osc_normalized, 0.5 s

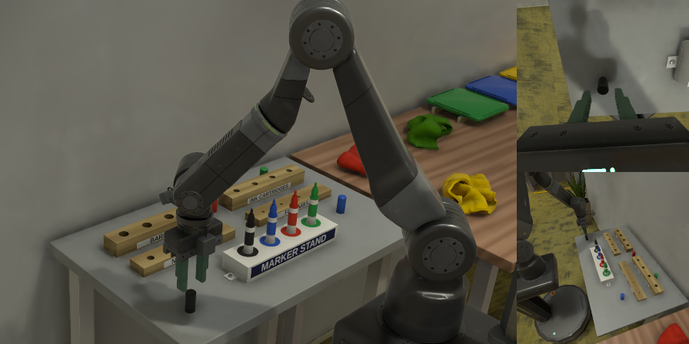R 429 245 73, 0 0 -100, 1 -100 0, 38. Base. Camera -517 1135 960, 60 -67 -44, -72 -69 8

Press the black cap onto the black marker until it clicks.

[0.000, 0.000, -0.189, 0.000, 0.000, 0.000, 0.31, 0.000, 0.000, 0.000]
